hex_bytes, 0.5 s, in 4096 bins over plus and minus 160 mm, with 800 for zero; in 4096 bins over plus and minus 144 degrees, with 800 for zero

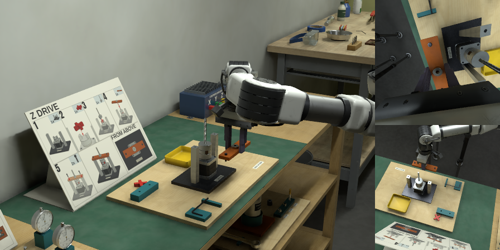R 140 623 1486, 0 100 1, -86 -1 51, 33. Base. Camera 761, 0 35 94, 100 0 0

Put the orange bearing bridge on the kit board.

7FF750BCB800800800FF5800800800
